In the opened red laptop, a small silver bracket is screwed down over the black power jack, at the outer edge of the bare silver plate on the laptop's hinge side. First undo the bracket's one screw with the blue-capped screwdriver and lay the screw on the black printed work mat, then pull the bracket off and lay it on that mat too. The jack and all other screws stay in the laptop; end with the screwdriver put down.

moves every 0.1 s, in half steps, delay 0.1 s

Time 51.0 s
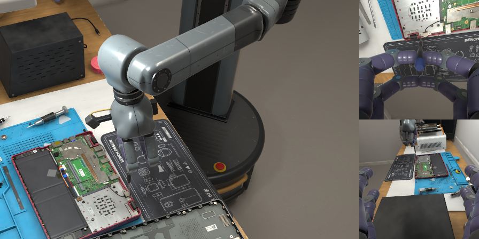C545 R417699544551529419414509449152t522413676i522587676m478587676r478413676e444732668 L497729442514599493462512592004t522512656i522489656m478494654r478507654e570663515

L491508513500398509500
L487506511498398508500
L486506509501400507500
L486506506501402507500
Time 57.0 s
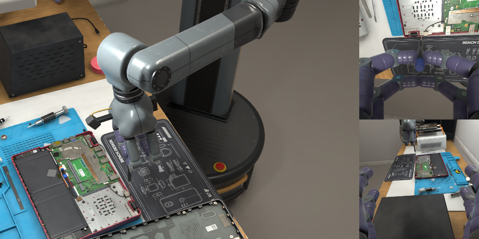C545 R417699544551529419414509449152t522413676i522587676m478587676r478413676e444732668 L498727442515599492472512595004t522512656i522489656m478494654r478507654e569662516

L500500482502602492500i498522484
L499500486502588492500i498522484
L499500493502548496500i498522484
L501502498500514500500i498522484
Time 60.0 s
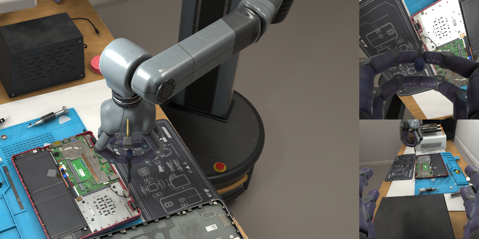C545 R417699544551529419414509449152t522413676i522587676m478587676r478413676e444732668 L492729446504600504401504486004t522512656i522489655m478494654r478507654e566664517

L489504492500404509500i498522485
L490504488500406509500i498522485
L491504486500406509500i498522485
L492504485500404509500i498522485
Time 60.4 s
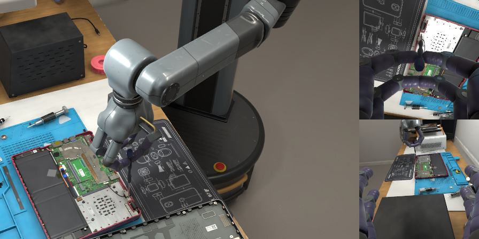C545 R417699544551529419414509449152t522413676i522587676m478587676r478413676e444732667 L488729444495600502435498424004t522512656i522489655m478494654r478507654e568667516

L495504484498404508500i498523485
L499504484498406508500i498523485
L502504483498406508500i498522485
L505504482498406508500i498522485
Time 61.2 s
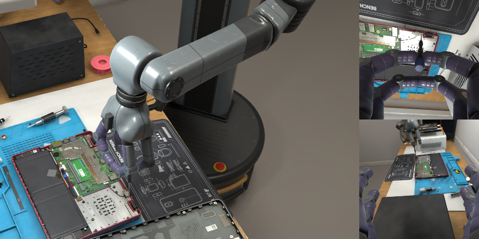C545 R417699544551529419414509449152t522413676i522587676m478587676r478413676e444732667 L488729438491599487561495421004t522512656i522489655m478494654r478507654e575668514

L515504492498410508500i498522485
L516504495498410508500i498523485
L517506498498408508500i498523485e495520502
L516506499498406508500i498522485e487542507
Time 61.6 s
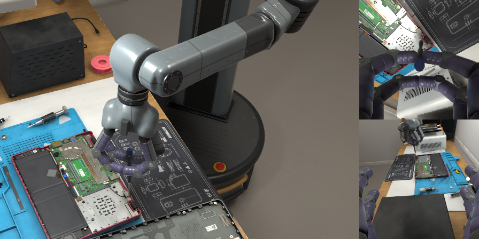C545 R417699544551529419414509449152t522413676i522587676m478587676r478413676e444732667 L491729436497598480599501488004t522512656i522489655m478494654r478507654e577668514

L516506504498404508500i498522485e485540508
L514506503497428505500i498523485e491524504
L506506501497468501500i498523485
Li498523485
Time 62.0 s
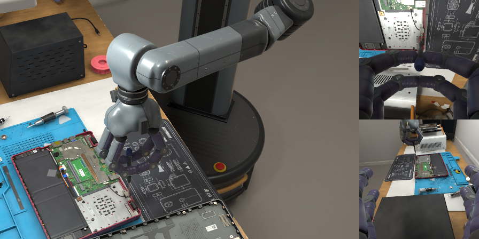C545 R417699544551529419414509449152t522413676i522587676m478587676r478413676e444732667 L495729436504598480586507551004t522512656i522489655m478494654r478507654e575674515

L503506499501498498500i498523485
Li498523485
Li498523485
L503500499i498523485
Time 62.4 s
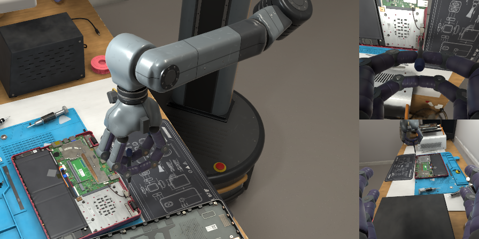C545 R417699544551529419414509449152t522413676i522587676m478587676r478413676e444732667 L495729436505598480584507554004t522512656i522489655m478494654r478507654e574674515

L503494499i498523485
L496490498499526497500i498523484
L488490496501568494500i498523484e506488497
L484496496502590492500i498523484e507478495
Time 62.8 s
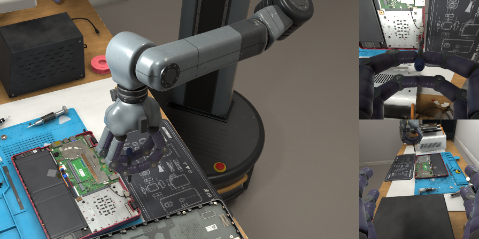C545 R417699544551529419414509449152t522413676i522587676m478587676r478413676e444732667 L494727436504598480591505540004t522512656i522489656m478494654r478507654e575674515

L483498498501592494500i498523484e507486495
L484500501503592495500i498523484e506486497
L486500504504590493500i498523484e505480498
L488500505502590492500i498523484
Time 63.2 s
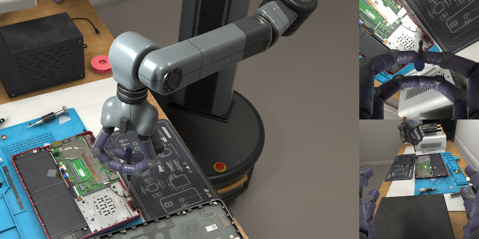C545 R417699544551529419414509449152t522413676i522587676m478587676r478413676e444732667 L490727436495598482595499470004t522512656i522489656m478494654r478507654e576670514

L489500508501590494500i498523484
L489500512503590495500i498523484
L492502511504590493500i498523484
L492502514502590492500i498523484
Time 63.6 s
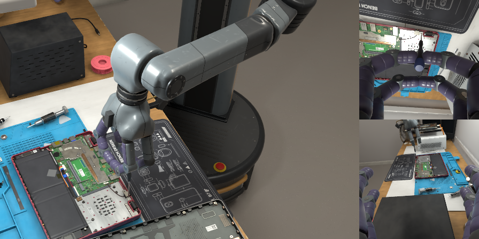C545 R417699544551529419414509449152t522413676i522587676m478587676r478413676e444732667 L488727438490599489553496416004t522512656i522489656m478494654r478507654e575669514

L495502518501592494500i498523484
L501500516501594494500i498523484
L503500515502594492500i497523484
L505500516502594492500i497523484
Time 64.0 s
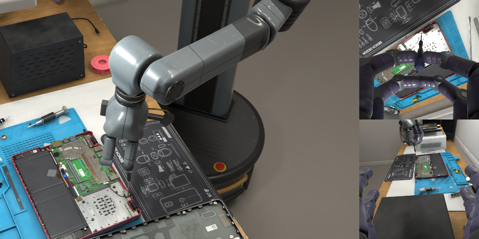C545 R417699544551529419414509449152t522413676i522587676m478587676r478413676e444732667 L487728442490600497484496401004t522512656i522489656m478494654r478507654e572668515

L506500514502592492500i497523484
L510500512502592492500i497523484
L512500511502594492500i497523484
L514500508502594492500i497523484
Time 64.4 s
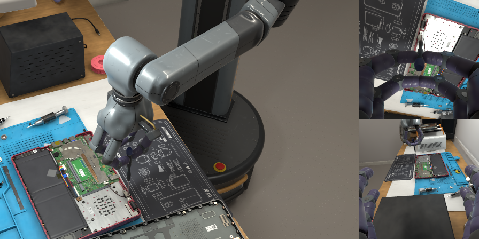C545 R417699544551529419414509449152t522413676i522587676m478587676r478413676e444732667 L489728445497600504422500437004t522512656i522489656m478494654r478507654e567666516

L515500506502594492500i497523484
L516500504502596492500i497523484
L518498500500598491500i497523484
L516498495502598492500i497523484
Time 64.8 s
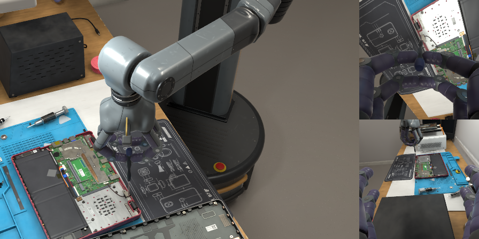C545 R417699544551529419414509449152t522413676i522587676m478587676r478413676e444732667 L493728446506600504400506506004t522512656i522489656m478494654r478507654e565664517

L517498493502596492500i497523484
L514498491502598492500i497523484
L513498489502602492500i497523484
L510498485503602490500i497523484
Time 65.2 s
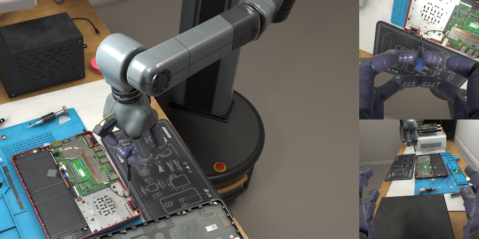C545 R417699544551529419414509449152t522413676i522587676m478587676r478413676e444732667 L496728444513599497434511574004t522512656i522489656m478494654r478507654e567663516

L508498484503602490500i497523484
L503498486502602492500i497523484
L499498484502602492500i497523484
L498498483504594493500i497523484
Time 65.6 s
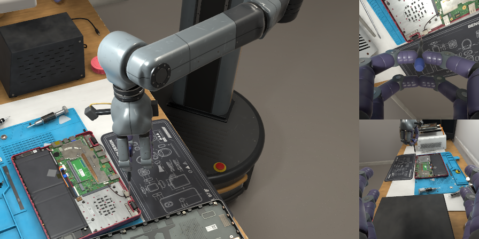C545 R417699544551529419414509449152t522413676i522587676m478587676r478413676e444732667 L498727440514598487507512599004t522512656i522489656m478494654r478507654e571662515

L498502490502558496500i497523484
L499504497i497523484
L500504500i497523484
Li497523484
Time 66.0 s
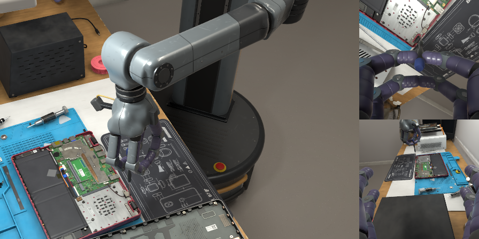C545 R417699544551529419414509449152t522413676i522587676m478587676r478413676e444732667 L497728438511598483542510590004t522512656i522489656m478494654r478507654e573662514

L500502500500500500500i497523484
Li497523484
Li497523484
Lt501487492i497523484
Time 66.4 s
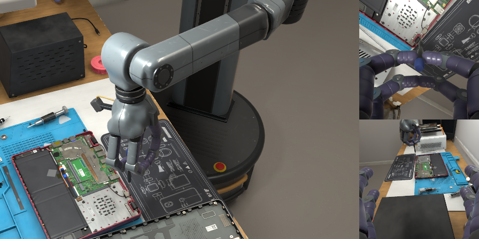C545 R417699544551529419414509449152t522413676i522587676m478587676r478413676e444732667 L497728438511598483542510590004t522512656i522489656m478494654r478507654e573662514

Li497523484
L499498502i497523484
L499500502i497523484
Li497523484
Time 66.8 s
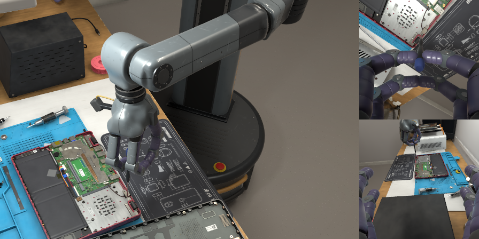C545 R417699544551529419414509449152t522413676i522587676m478587676r478413676e444732667 L497728438511598483542510590004t523512656i522489656m478494654r478507654e573662514

L500502500i497523484
L500504500i497523484
Li497523484
L502504501i497523484
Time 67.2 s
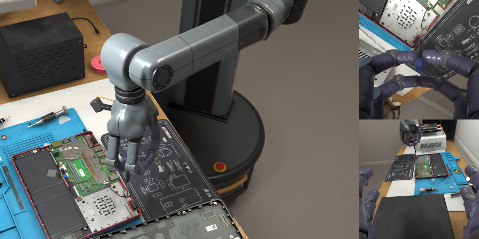C545 R417699544551529419414509449152t522413676i522587676m478587676r478413676e444732667 L497729438511598483542510590004t523512656i522489656m478494654r478507654e573662514

L501504503500494500500i498523484
L502504508498458504500i498523484
L502504513499420506500i498523484
L501504514498404508500i498523484
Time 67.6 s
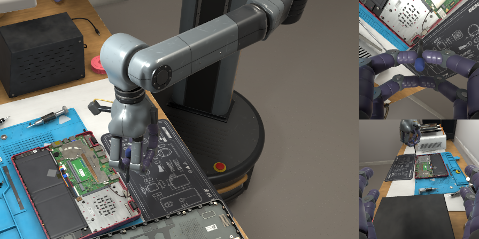C545 R417699544551529419414509449152t522413676i522587676m478587676r478413676e444732667 L497729440513598485521512597004t523512656i522489656m478494654r478507654e573663515

L501504516498398508500i498523484
L496504516496396507500i498523483
L492504514496396507500i498523483
L489504512497398510500t499487492i498523483
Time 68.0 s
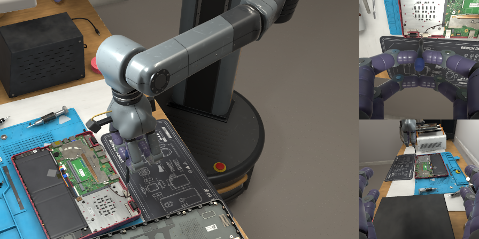C545 R417699544551529419414509449152t522413676i522587676m478587676r478413676e444732667 L497729444514599494445512583004t523512656i522489656m478494654r478507654e568663516

L488504510498400508500i498523484
L489504508498402508500i498523484
L486504506496402507500i498523484
L486502501496402507500i498523484
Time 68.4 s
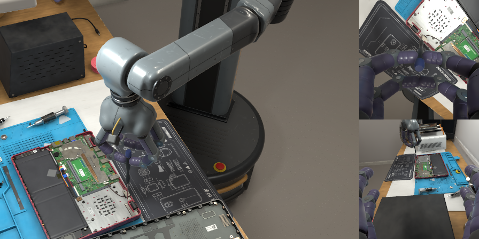C545 R417699544551529419414509449152t522413676i522587676m478587676r478413676e444732667 L494730446508600502402508520004t522512656i522489656m478494654r478507654e566664517

L483502498498402508500i498523483
L485502494498404508500i498523484e504512502
L486502492498406508500i498523484e509514500
L490502490498408508500i498523484
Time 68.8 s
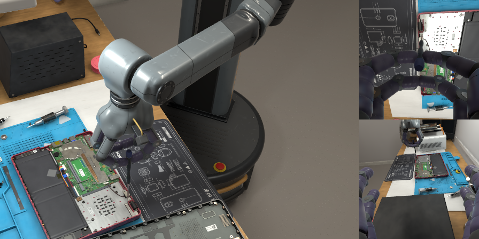C545 R417699544551529419414509449152t522413676i522587676m478587676r478413676e444732667 L489730445500600503415502448004t522512656i522489656m478494654r478507654e566666517

L490502488498408508500i498523483
L491500486496406507500i498523483
L494500486496406507500i498523483
L499500486498406508500i498523484
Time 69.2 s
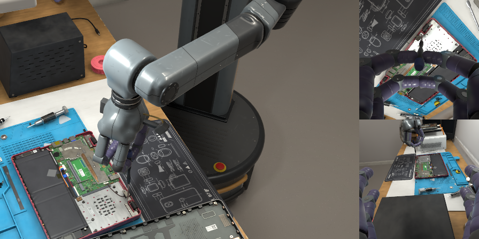C545 R417699544551529419414509449152t522413676i522587676m478587676r478413676e444732667 L487730442494600498471496404004t522512656i522489656m478494654r478507654e568667516

L501500485498406508500i498523484
L504500484498408508500i498523483
L506500485497408510500i498523483
L509500487498410508500i498523484
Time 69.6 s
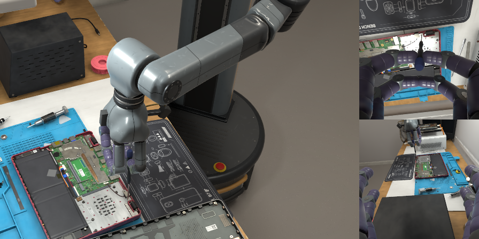C545 R417699544551529419414509449152t522413676i522587676m478587676r478413676e444732667 L487729439491599490542495410004t522512656i522489656m478494654r478507654e572668515

L513500489498410508500i498523484
L512500490496410507500i498523484
L514500491496410507500i498523484
L514500494498410508500i498523484
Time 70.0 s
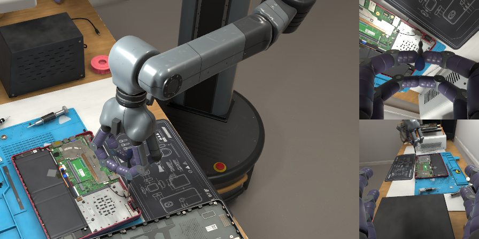C545 R417699544551529419414509449152t522413676i522587676m478587676r478413676e444732667 L489729436494598484587497451004t522512656i522489656m478494654r478507654e575668514

L515500497498410508500i498523484e498520504
L515500501498408508500i498523484e492540507
L516502504496406507500i498523484e486540509
L513500505497418505500i498523484e489522508
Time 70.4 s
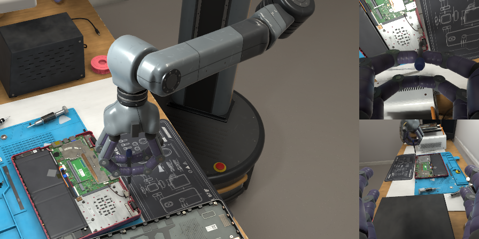C545 R417699544551529419414509449152t522413676i522587676m478587676r478413676e444732667 L493729435501598480598503519004t522512656i522489656m478494654r478507654e575672515

L506498506498456504500i499523484
Li499523484
Li499523484
Li499523484
L500496500i499523484
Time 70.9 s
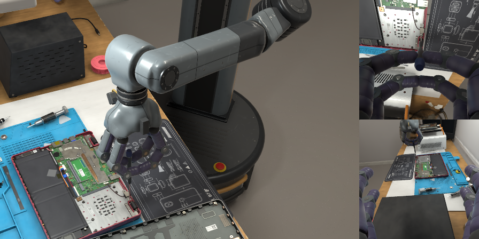C545 R417699544551529419414509449152t522413676i522587676m478587676r478413676e444732667 L495729436505598480584506554004t522512656i522489656m478494654r478507654e574675516

L500490500i499523484
L496486498501516498500i499523484
L490492497503554495500i499523484e505484498
L484498496504586493500i499523484e512470495
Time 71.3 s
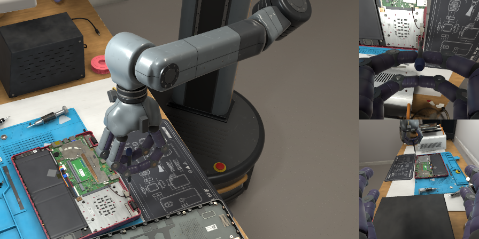C545 R417699544551529419414509449152t522413676i522587676m478587676r478413676e444732667 L495728436505598480585506553004t522512656i522489656m478494654r478507654e573674516

L486498497502594492500i499523484e513472493
L487498500504592493500i499523484e505484498
L485500503504590493500i499523484e502492501
L486500506504590493500i499523484
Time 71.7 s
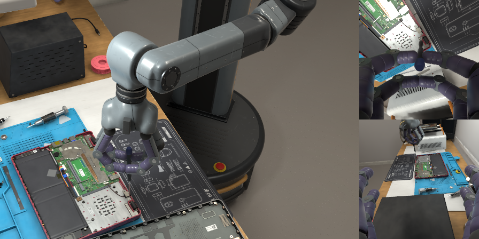C545 R417699544551529419414509449152t522413676i522587676m478587676r478413676e444732667 L491727435498598481599499483004t522512656i522489656m478494654r478507654e575669514

L486500509504590493500i499523484
L487500511503588495500i499523484
L491500513501588494500i499523483
L493502512502590492500i499523483
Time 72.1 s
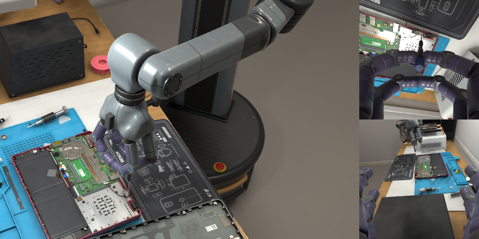C545 R417699544551529419414509449152t522413676i522587676m478587676r478413676e444732667 L488727438492599487565496424004t522512656i522489656m478494654r478507654e574668515

L495502513504592493500i499523484
L499502515504594493500i499523484
L502500517502594492500i499523484
L505500516502594492500i499523483
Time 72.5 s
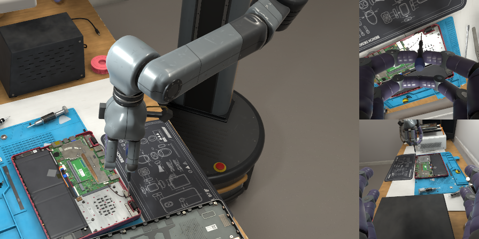C545 R417699544551529419414509449152t522413676i522587676m478587676r478413676e444732667 L487728440491599495508495400004t522512656i522489656m478494654r478507654e570668516

L506500514502594492500i499523483
L507500513502592492500i499523484
L512500511503592490500i499523484
L515500510503594490500i499523484
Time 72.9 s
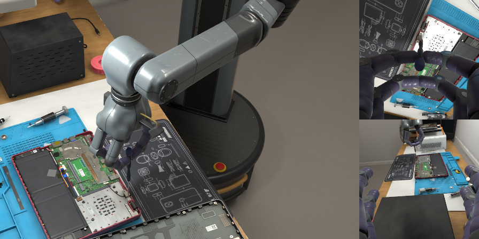C545 R417699544551529419414509449152t522413676i522587676m478587676r478413676e444732667 L488728444497600502432499426004t522512656i522489656m478494654r478507654e567666516

L516500508502594492500
L516498504504596493500
L518498500505596491500
L515498497503596490500
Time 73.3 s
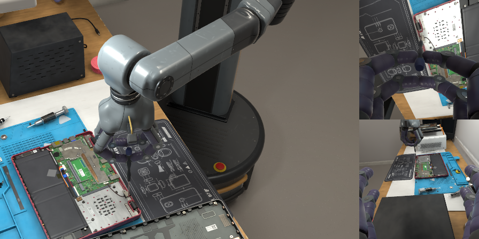C545 R417699544551529419414509449152t522413676i522587676m478587676r478413676e444732667 L492728446505600503401506491004t522512656i522489656m478494654r478507654e566665517

L514498494502598492500
L515498492502598492500
L515500490502598492500
L511498488505598491500
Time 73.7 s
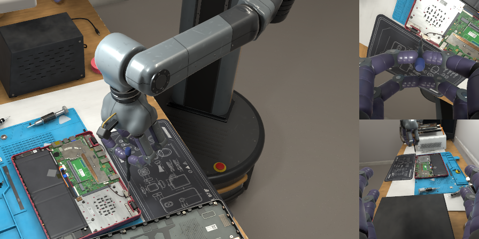C545 R417699544551529419414509449152t522413676i522587676m478587676r478413676e444732667 L496728445513599497423512562004t522512656i522489656m478494654r478507654e567663516

L508498486505598491500
L504498484502600492500
L502498483502600492500e519502494
L500496482505598491500e513504498
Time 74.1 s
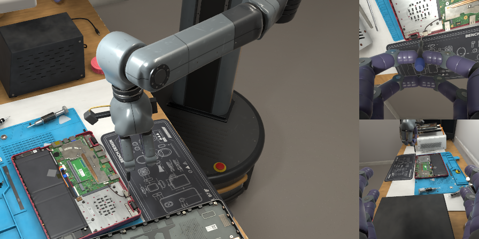C545 R417699544551529419414509449152t522413676i522587676m478587676r478413676e444732667 L497728442515598490479513597004t522512656i522489656m478494654r478507654e570663515

L496500486503576495500
L497502494501536498500
L500504500
L500502500
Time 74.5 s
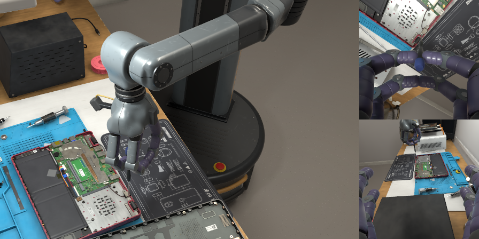C545 R417699544551529419414509449152t522413676i522587676m478587676r478413676e444732667 L497728438511598484542510590004t522512656i522489656m478494654r478507654e573663515

L502502501
hold
hold
L500500500
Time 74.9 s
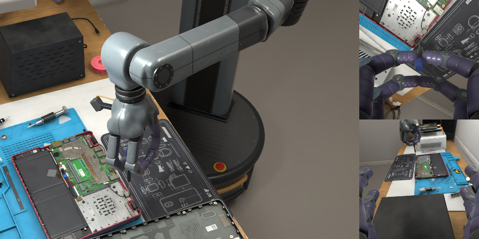C545 R417699544551529419414509449152t522413676i522587676m478587676r478413676e444732667 L497728438511598484542510590004t522512656i522489656m478494654r478507654e573663514

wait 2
L501500498
hold
L500502500
hold
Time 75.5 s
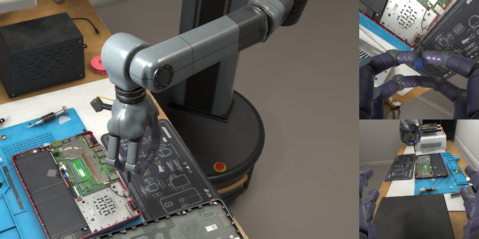C545 R417699544551529419414509449152t522413676i522587676m478587676r478413676e444732667 L497728438511598484542510590004t522512656i522489656m478494654r478507654e573663515

L502504501
hold
L503504499
L500506500
